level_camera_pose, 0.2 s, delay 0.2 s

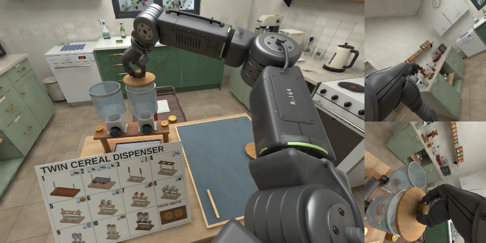R -154 235 563, 11 91 40, -96 0 27, 20, tips 13 22 104, 21 54 105, 5 55 105, -9 35 47, -18 35 43. L -597 201 63, -41 86 30, 69 50 -51, 81, tips 13 26 94, 17 -104 94, 3 -105 96, -10 -105 93, -25 -101 75. Base. Head -44 39. Camera 652, 0 63 78, 100 0 0
R461559391511591540404500527020t500500500i500500500m500500500r500500500l500500500 L351550266459586530569550449081t500500500i500500500m500500500r500500500l500500500 B500500500 E500500

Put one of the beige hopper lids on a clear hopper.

R462561390511590542404500527006t500517495i497490497m500490497 Ll500501500
